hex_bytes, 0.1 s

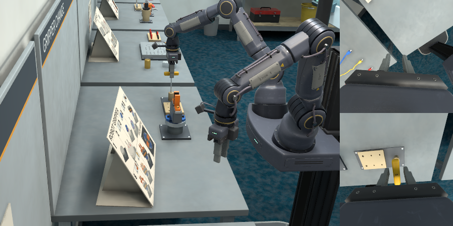R 44 768 2049, 1 100 -1, -11 1 99, 40. L 197 716 1183, 0 100 1, 59 -1 81, 32. Base. Camera 921, 2 43 90, 100 -5 0

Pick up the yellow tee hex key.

8007FD8548017F3800A3F800800800800800800B45800800800
